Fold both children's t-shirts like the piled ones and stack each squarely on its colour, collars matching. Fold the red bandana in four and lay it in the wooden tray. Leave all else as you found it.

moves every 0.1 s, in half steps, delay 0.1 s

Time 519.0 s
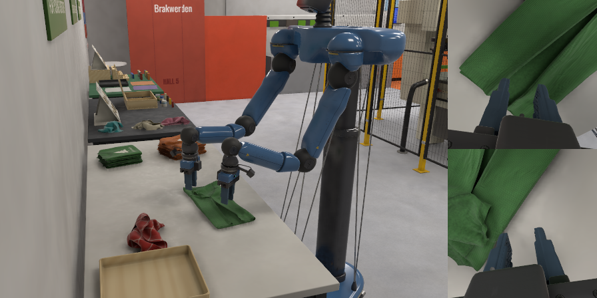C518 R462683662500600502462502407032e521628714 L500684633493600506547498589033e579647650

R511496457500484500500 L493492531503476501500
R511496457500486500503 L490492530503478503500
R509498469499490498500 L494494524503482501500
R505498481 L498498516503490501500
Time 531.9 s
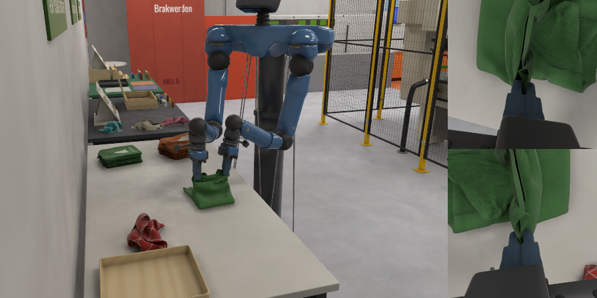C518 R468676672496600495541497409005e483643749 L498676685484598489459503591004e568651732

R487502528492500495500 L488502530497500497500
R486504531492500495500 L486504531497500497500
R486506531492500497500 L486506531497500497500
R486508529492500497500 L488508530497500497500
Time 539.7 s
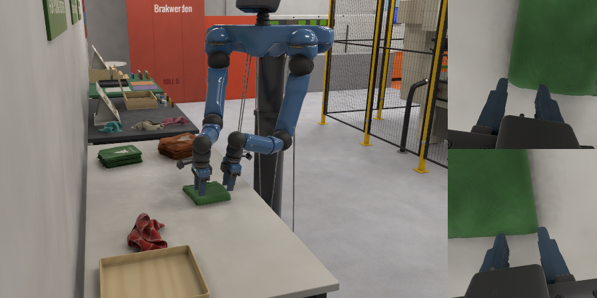C518 R471689662492598519540520411039e484630731 L501689675484598514460481590037e565648723

R500526500503500503500 L500526500507500502500
R500524500503500503500 L500524500504502500500
R499524503 L498524501504502499497
R499524503503500501500 L499524503
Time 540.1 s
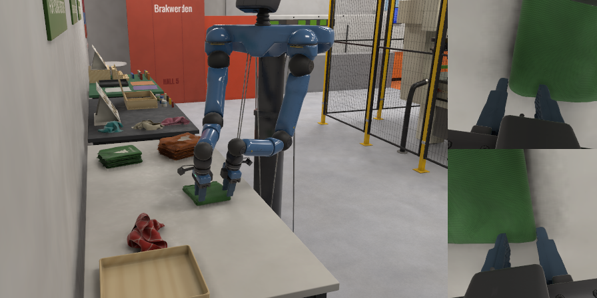C518 R471694662490597522539524411036e484627728 L501694675484597519461476589037e565648722

R499524503 L499524503502500499500
R500520500 L501522502
R499516503 L501514502
R499510503500500500500 L501510502502500499500
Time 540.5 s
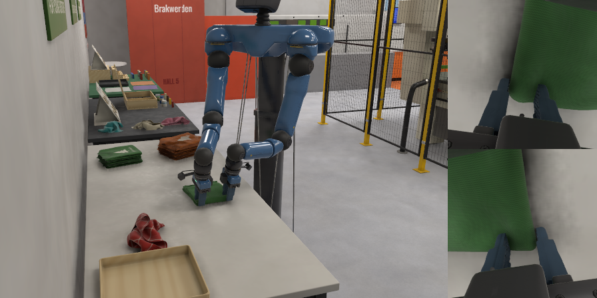C518 R471700662490597524539526412036e484625726 L501700675484597521461475588034e565648721

hold
hold
R500500500500500500492 L500500500500500500494
hold
hold
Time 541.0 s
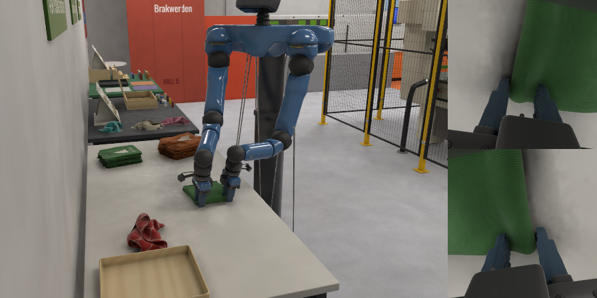C518 R471701663490597524539526412036e484625726 L501701676485596522461474588034e564648721

hold
hold
hold
R500500500500500500492 L501500502500500500491
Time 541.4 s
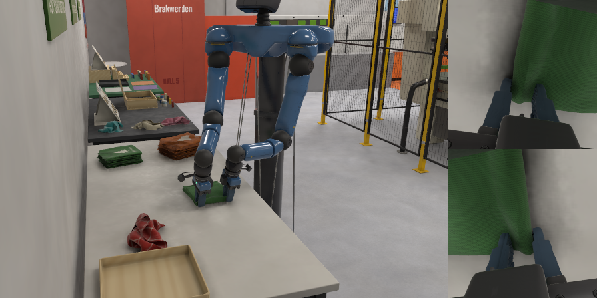C518 R471701663490597524539526412028e484625726 L501701676485596522461474588028e564648721

R499500503 L499500503
R498498505500500500494 L498500505500500500494
R497498508 L497500508
R497498508500500500493 L497498508498500501493
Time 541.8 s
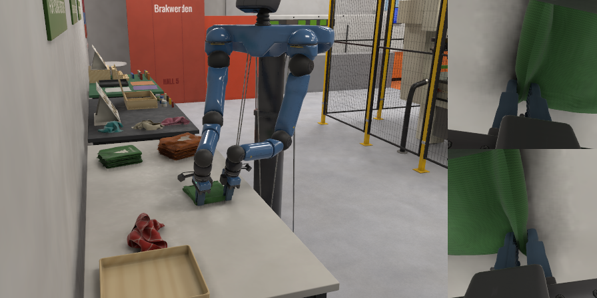C518 R471701663490597524539526412015e484626727 L500701676484596522461474588015e565648721

R496498506500500500493 L497498508500500500493
R498500505 L498500507500500500495
R498500505 L498502505500500500495
hold
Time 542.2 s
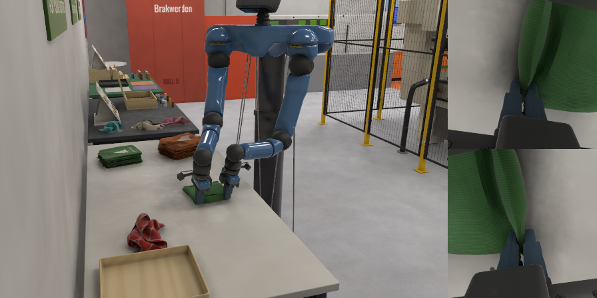C518 R470700664490597524539526412009e484627728 L500700678484596521461474588008e565648722

R499500503 L501502502
L501502502
hold
hold
hold
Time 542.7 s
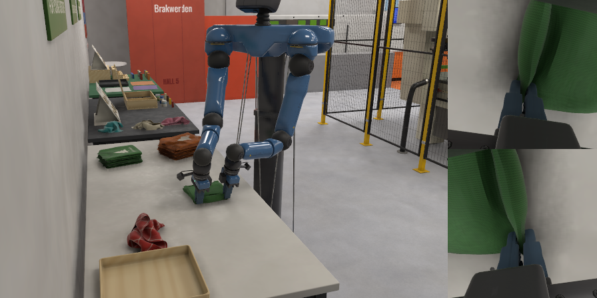C518 R470700665490597524539526412009e484628729 L499700678484596521461474588007e565648722

R499496503 L500498504499500498500
R498490507498500501500 L498494507497500499500
R495484510496500500500 L496488512496500500500
R493478516494500500500 L493480516494500500500
R491474516492500501500 L494474517492498501500
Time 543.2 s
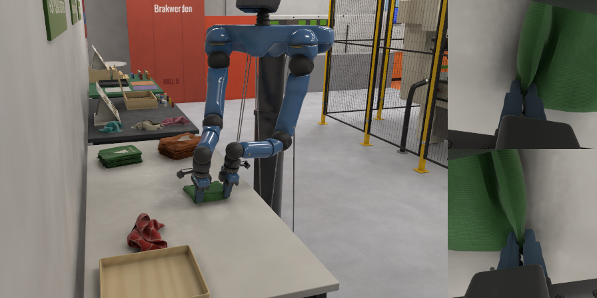C518 R469698666490597522539524411009e484631732 L499698679484597519461476589007e565648724

R492472518492498501500 L494472517492498501500
R494472517494498500500 L492472518494500500500
R493472516494500500500 L494472517493500498500
R493470516494500500500 L493472516491500499500
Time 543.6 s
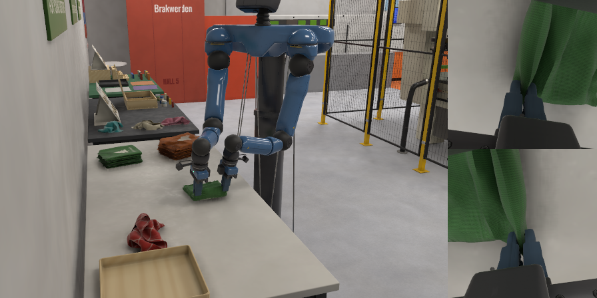C518 R468692670489598516540519410009e484637740 L497693683484598514460481590007e566649727

R493470516494500500500 L493470516492500501500
R493470516489500500500 L493468516492500501500
R493468516487500501500 L493468516487498501500
R493466516485500501500 L494466517485500499500
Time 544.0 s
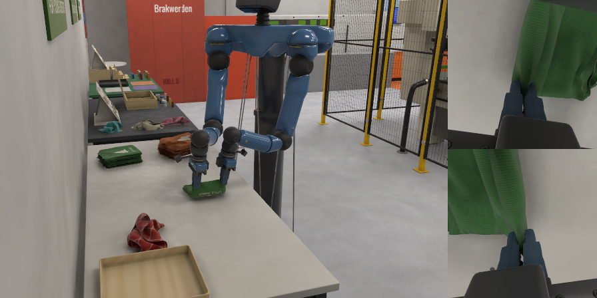C518 R466686673489599509540513409009e484641746 L496686686484598507460487591007e566650729

R494466517483500500500 L494466517483500500500
R494464517483500500500 L493464516483500500500
R493464516484500502500 L493464516485500499500
R494464513484500502500 L493464516485500499500
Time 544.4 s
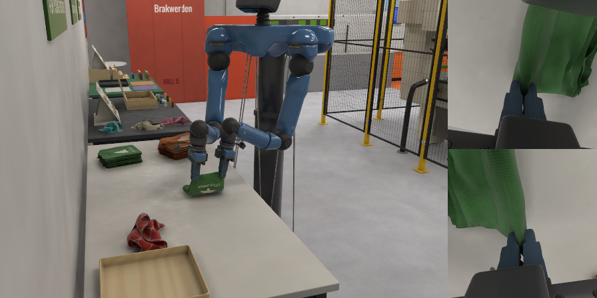C518 R465678677489599497540502408009e484645753 L494679690484598495460498592007e567651733

R494464513483500500500 L494464513483500500500
R495464510483500500500 L495464510483500500500
R497466508484500502500 L497464508482500498500
R499468503484502502500 L498466501482502498500
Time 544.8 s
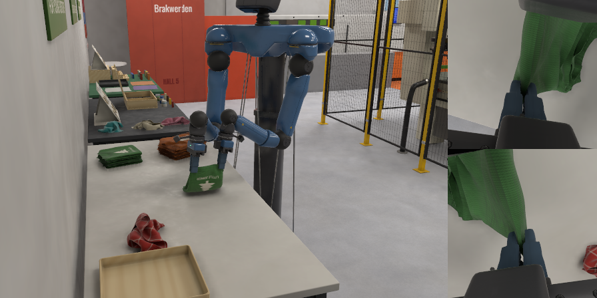C518 R463670679488598484540490409008e484648759 L493671693484597482460510591007e566651735

R500468496485502499500 L499468496484502498500
R502468489486504497500 L502468489484504498500
R501468480486506497500 L503466480483504496500
R503468473484506498500 L504468471485504495500
